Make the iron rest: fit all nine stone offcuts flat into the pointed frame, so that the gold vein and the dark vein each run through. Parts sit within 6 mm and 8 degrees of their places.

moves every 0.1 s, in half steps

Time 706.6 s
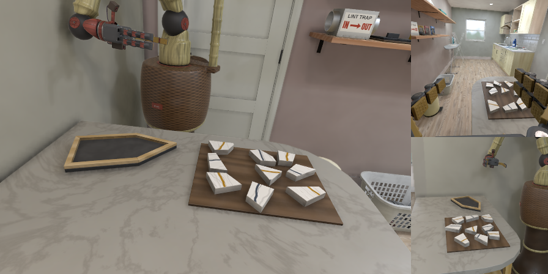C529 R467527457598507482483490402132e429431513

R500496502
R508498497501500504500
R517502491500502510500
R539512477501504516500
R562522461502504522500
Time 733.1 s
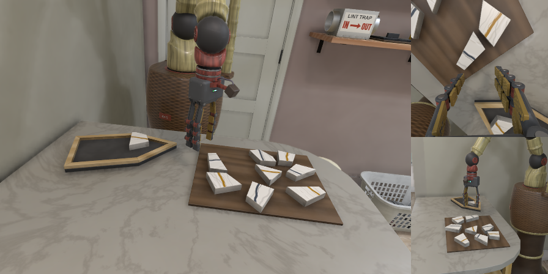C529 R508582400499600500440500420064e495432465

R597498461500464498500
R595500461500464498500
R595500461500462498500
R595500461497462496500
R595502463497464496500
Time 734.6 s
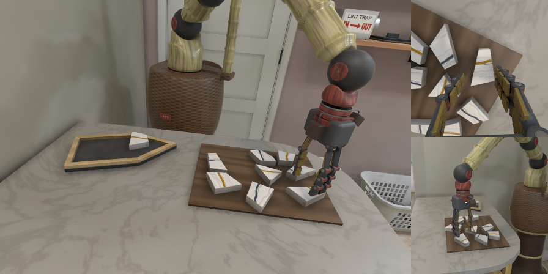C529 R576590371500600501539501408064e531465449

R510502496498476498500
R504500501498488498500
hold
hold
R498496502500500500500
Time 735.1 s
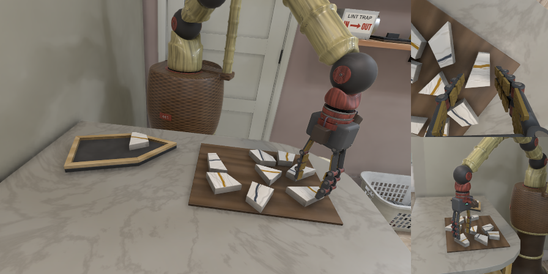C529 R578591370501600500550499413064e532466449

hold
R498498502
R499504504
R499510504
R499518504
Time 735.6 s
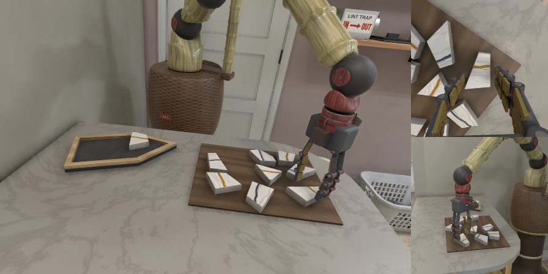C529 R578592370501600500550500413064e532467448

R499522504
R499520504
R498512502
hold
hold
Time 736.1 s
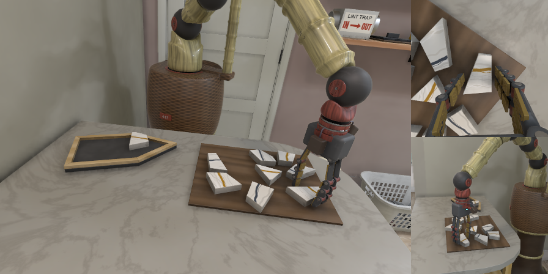C529 R578598370501600500550500413064e533470447

R499494504500500500482
hold
hold
hold
R498496502
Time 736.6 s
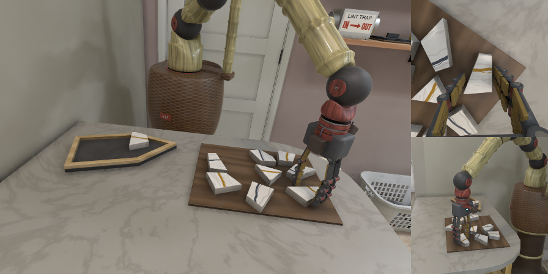C529 R578598370500600500550500413058e533470447

hold
hold
R498496502498500500493
hold
hold
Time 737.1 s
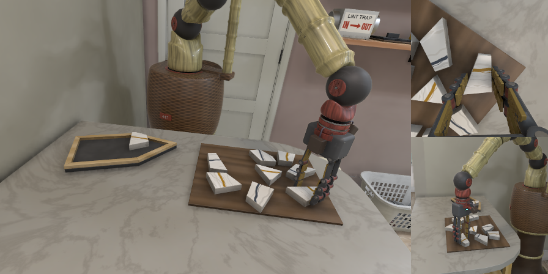C529 R578598370500600500550499413050e533470447

hold
hold
R499488504
R499478504
R500462502
R496454503
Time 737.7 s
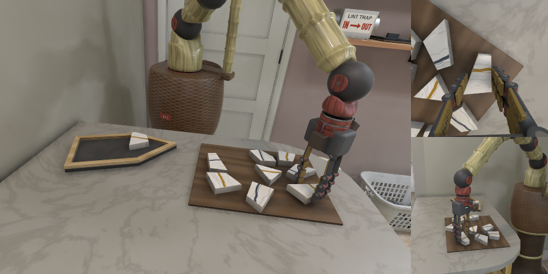C529 R578594370500600500550499413050e533468448

R481456507500494500500
R458466515502486500500
R427472525502480500500
R403472529500476500500
R394474532500474500500
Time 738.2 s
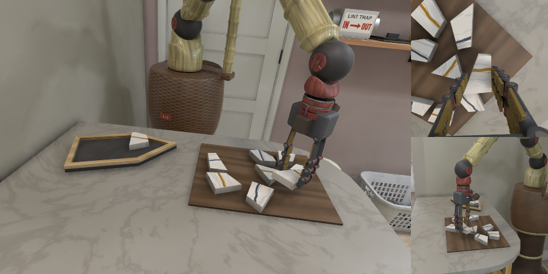C529 R564586374501600499561499421050e524455452

R392480535502474500500
R394484532502474502500
R394486532500474502500
R394486532500474502500
R392488535500474500500
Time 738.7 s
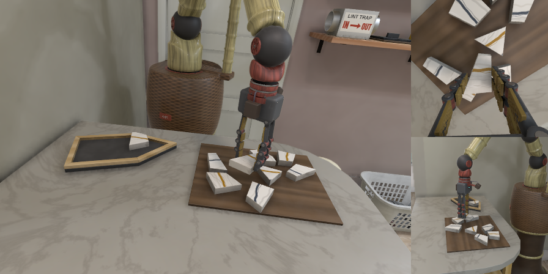C529 R535583383501600500579499439050e509443457

R392490533502474500500
R392492533502476502500
R394492532500476502500
R394494534500474502500
R394494534500474502500
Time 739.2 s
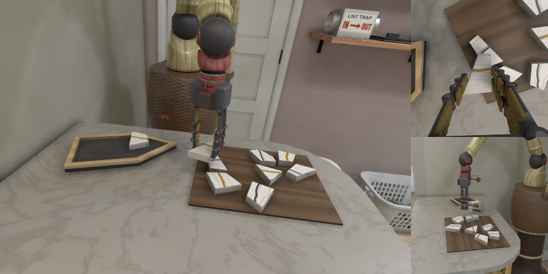C529 R506582391501600500591499459050e493435462

R392494533500474502500
R392496533500474502500
R394498532500474500500
R394500532500474500500
R392500533500474502500
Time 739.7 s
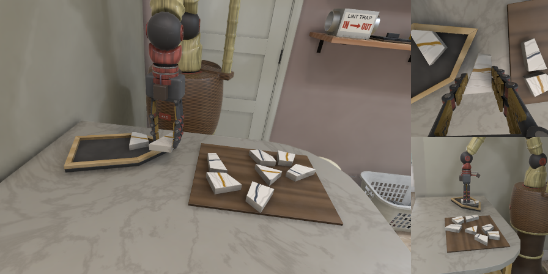C529 R477582400502600500598498483050e479432466

R392500533500476502500
R394502532500476502500
R394504532500474502500
R396506532500474502500
R401508529500474502500
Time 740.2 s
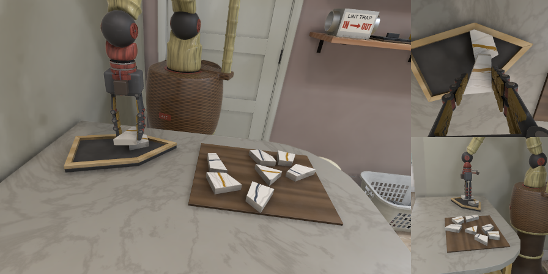C529 R448584408501600501600499507050e464431469

R413508525500474502500
R430508520500474500500
R446508515500474500500
R461506511500474502500
R473504509498476502500
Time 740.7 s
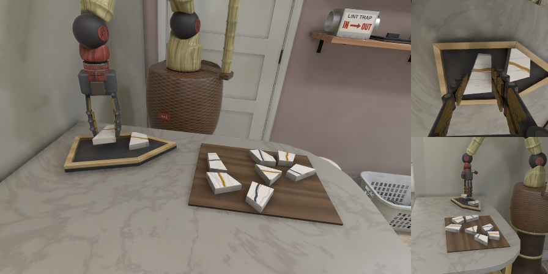C529 R431587413501600501596499529050e454434470

R485502507498484500500
R493498505500492500500
hold
hold
hold
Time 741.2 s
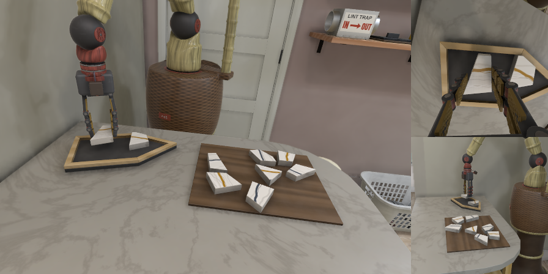C529 R428588414500600501592499539050e453434470

hold
R498504500498498500500
R498510500496496501500
R498516502
R500518502
R500518502
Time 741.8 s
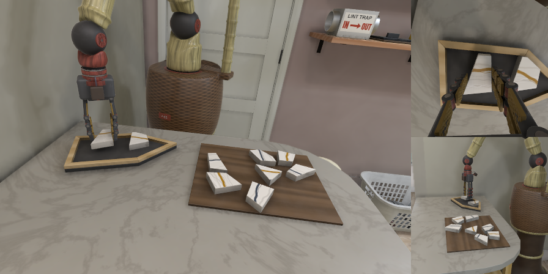C529 R428592413500600499592500540050e452436468

R500516502
R499510504
R499506506
hold
R501500504500500500510
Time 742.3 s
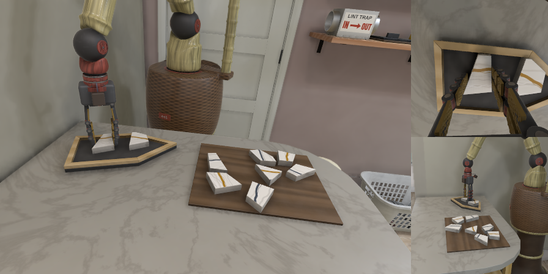C529 R428596414500600499592500540050e451438466

R500498502500500500505
hold
hold
hold
hold
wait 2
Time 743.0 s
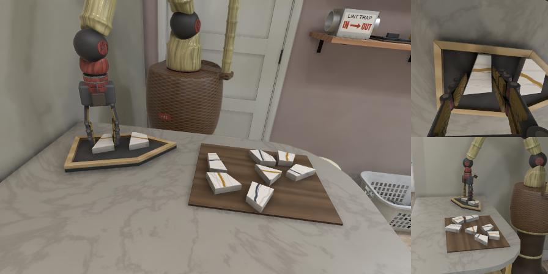C529 R429596414500600499592500540055e451439466

R499490504
R498482502
R498470502
R502462502498500500523
R516466499498496500500
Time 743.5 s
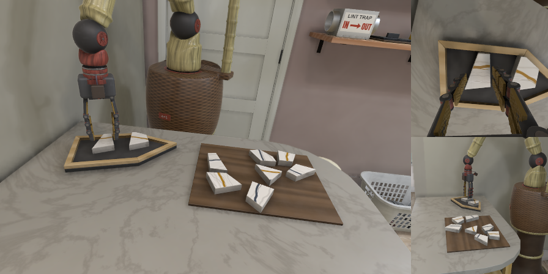C529 R429590414500600498591501540055e453435469

R536472496500492500500
R567476489502488500500
R592474480500484500500
R606476480500482500500
R610480481500484500500
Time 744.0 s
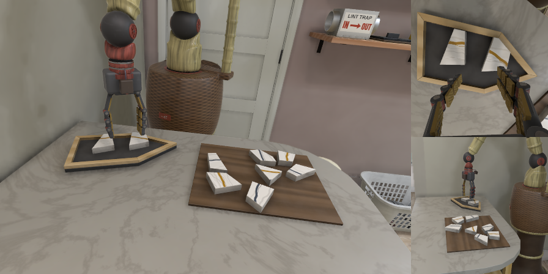C529 R451584409499600499585502552078e465431471

R608486479500484498500
R608490479500484498500
R608492479500484498500
R608494481500482498500
R608496479500482498500
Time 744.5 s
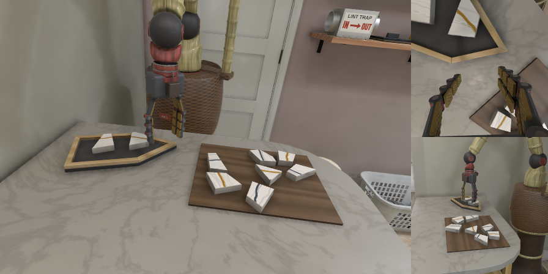C529 R481582403499600499576502565078e480430469

R610496479500484498500
R610498479500484498500
R608500479500484498500
R608502479500484498500
R610502477499482496500
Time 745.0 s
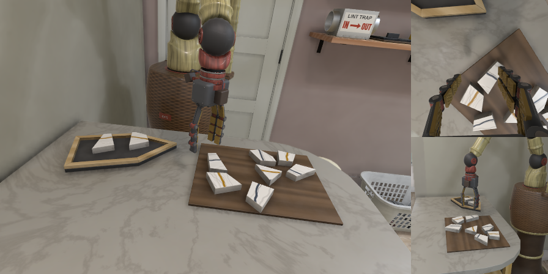C529 R511583396499600499566502575078e495434465

R610506479499482496500
R608508479500484498500
R608510479500484498500
R606512478500484498500
R596514482500484498500
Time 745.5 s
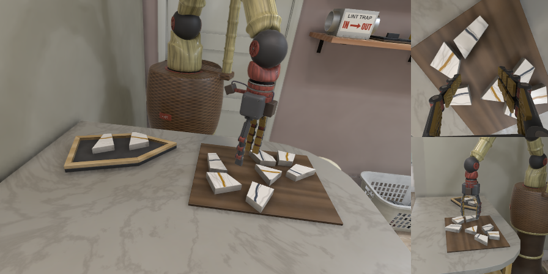C529 R540586390499600499553501585078e511442461

R584514484498484498500
R567514489498482498500
R551514491500482498500
R535512494500484498500
R524508496500486498500
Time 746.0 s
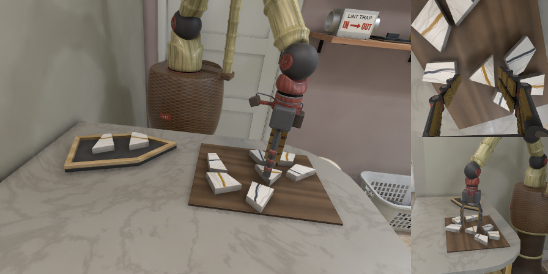C529 R556591387499600499540501592078e521450457

R514502500500490498500
R506500501500494498500
hold
hold
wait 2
R501504504
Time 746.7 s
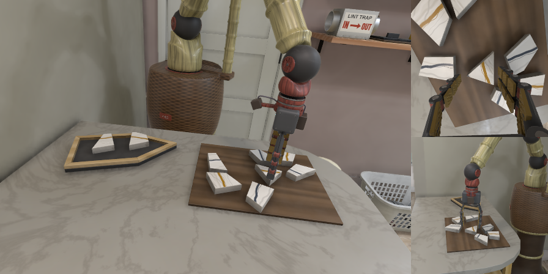C529 R557591386500600499536501593078e521451457

R503512504
R503520504
R500520502
R499518504
R498512502
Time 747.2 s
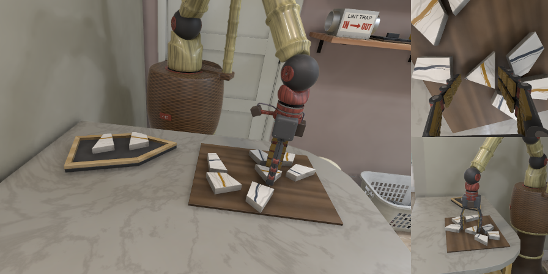C529 R558597387500600499536500593078e523454455

hold
hold
R499496504500500500482
R499496504
hold
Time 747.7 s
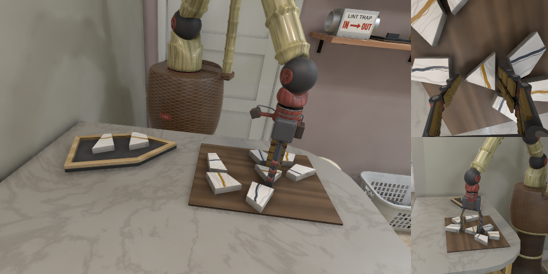C529 R558598387500600500536500593078e523455454

hold
hold
hold
hold
hold
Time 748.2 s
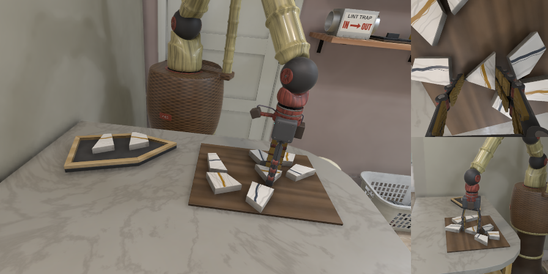C529 R558598387500600500536500593064e523455454

R498496502498500500493
R498496502498500500504
hold
hold
hold
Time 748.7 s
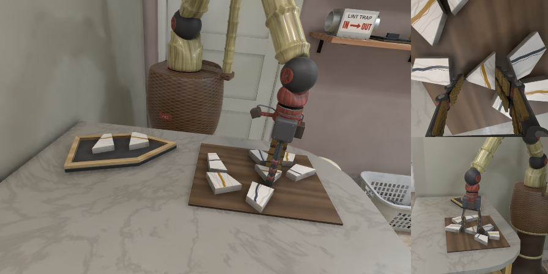C529 R558598387500600499536501593064e523455455

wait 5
R498496500
hold
R498496502
hold
hold
R499488504
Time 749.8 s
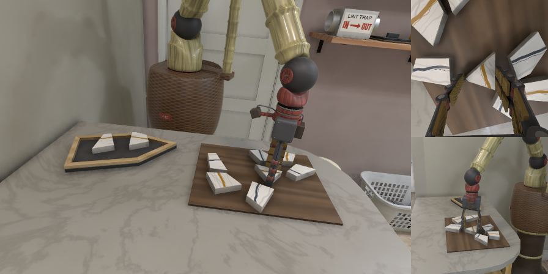C529 R558598386500600499536501593064e523455455

R498478502
R498462502
R497454505
R483456509502498500500
R464464514
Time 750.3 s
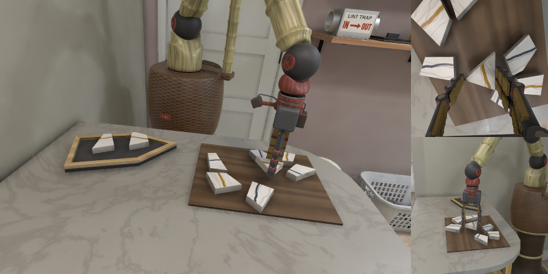C529 R556590387500600499535501594064e521449458

R433468524
R410468532
R399472538500498498500
R397478538
R397484538
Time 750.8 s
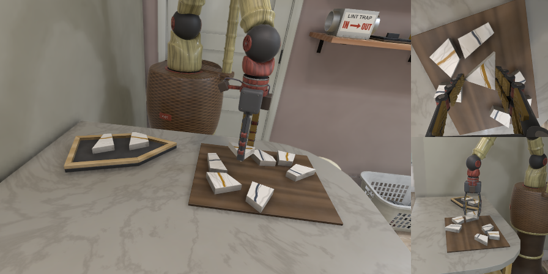C529 R533583395502600499534501594064e507438464

R399488536
R397492538
R395494538500498502500
R395496538
R397498538
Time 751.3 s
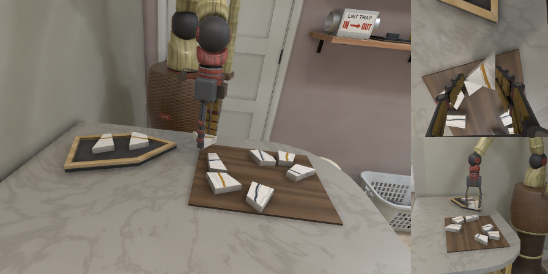C529 R505582404502600499533501594064e493431470

R397502538502500502500
R399506536
R404510535500498502500
R414512531
R429512526
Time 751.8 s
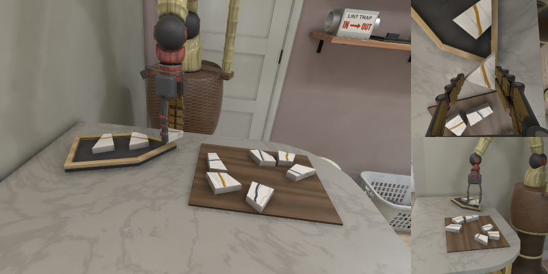C529 R479585414502600499532500595064e480429473

R445512522
R462510515500498502500
R475508508
R487506506
R492500503
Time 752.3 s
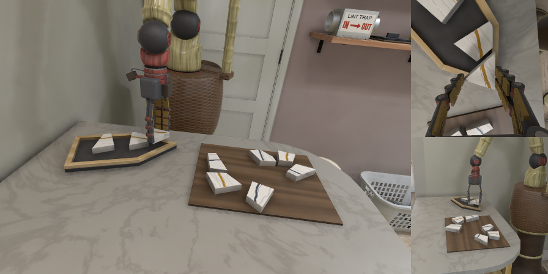C529 R470589417501600499531500595064e475430473

hold
R498496502
hold
hold
R496502503
R496508503500500502500
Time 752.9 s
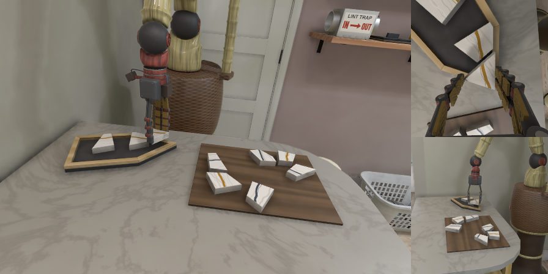C529 R469589417501600499531501595064e475431472

R496514503
R496518503
R496520503
R496516503
R498510502
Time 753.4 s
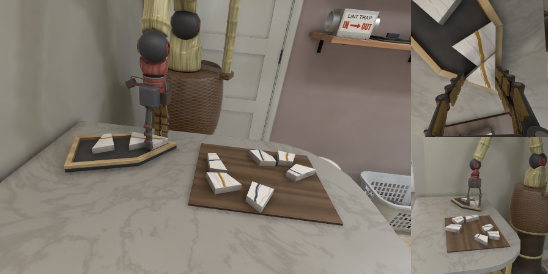C529 R468595417500600500531501595064e474434468

R501506504
R503502504
R501500504500500500510
R498498502500500500505
hold
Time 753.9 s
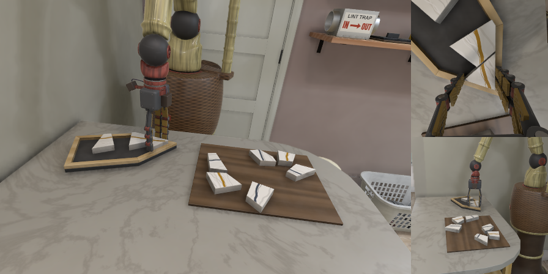C529 R469596417500600500531501595064e474435467

hold
hold
hold
hold
hold
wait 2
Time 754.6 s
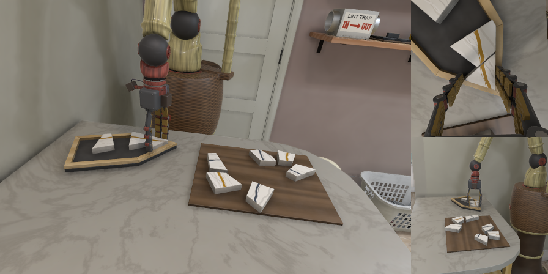C529 R469596417500600500531500595069e474435467

R500490502
R500482502
R498470502
R501462504500498498493
R513464504500490498500
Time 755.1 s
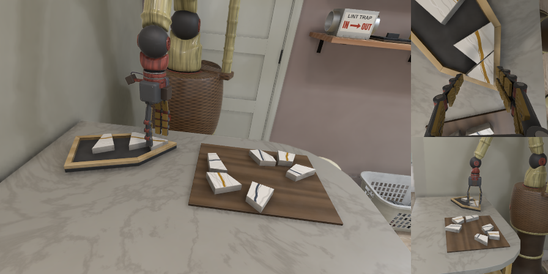C529 R469590417500600499530501595069e475432471

R531472503500480500500
R561474500500472500500
R587472497500466500500
R599474499500462500500
R602480501500462498500
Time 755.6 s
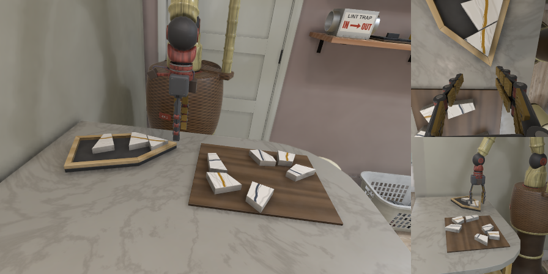C529 R490584416499600499501501600067e485428475

R601484499499462496500
R599488499502462498500
R601492499502462498500
R603494499500462498500
R602496501500462498500
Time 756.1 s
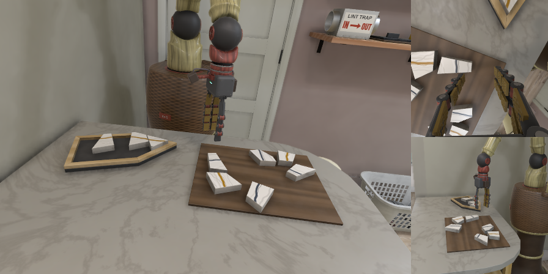C529 R518582415499600500466500594062e498429476

R602496501499462496500
R601500499499462496500
R601502499500462498500
R601504499502464498500
R601506499502464498500
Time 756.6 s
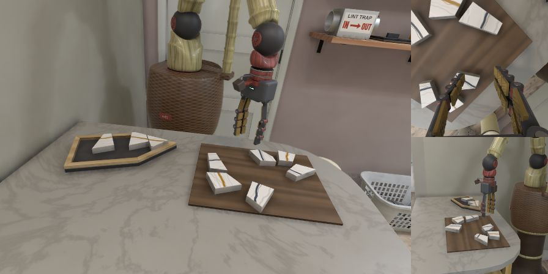C529 R546583415500600500436500577062e512433475

R601508499500462498500
R599510499499462496500
R591514501499462496500
R579516501500462498500
R563516499500462498500
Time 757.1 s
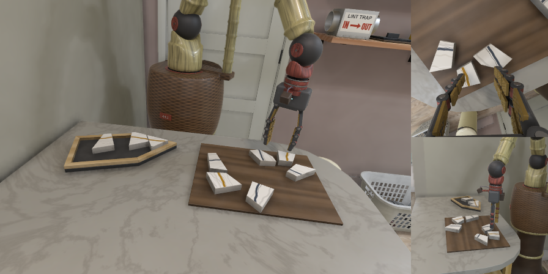C529 R570587414500600500413500549062e526441472

R549514500500464498500
R533512502500464498500
R521510503500464498500
R511504502500476498500
R504500501500488498500
